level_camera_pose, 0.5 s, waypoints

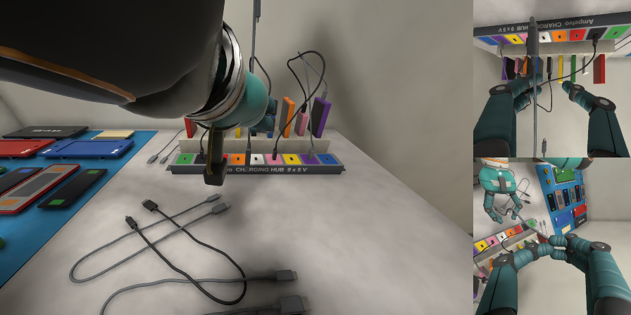R 5 -172 306, -64 77 0, -75 -62 23, 0, tips 0 -6 130, 12 3 131, -12 4 131. L 3 92 257, 17 49 85, -98 0 20, 31, tips 0 24 145, 12 -23 147, -12 -24 147. Base. Head 0 33. Camera 260, 0 54 84, 100 0 0
R501457327436577500425438523000t500500500i500500500m500500500 L501523314517549585402500520031t500500500i500500500m500500500 B500500500 E500500

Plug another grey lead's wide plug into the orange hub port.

Rt500508495i500494496m500493496 Li500499500m500500499
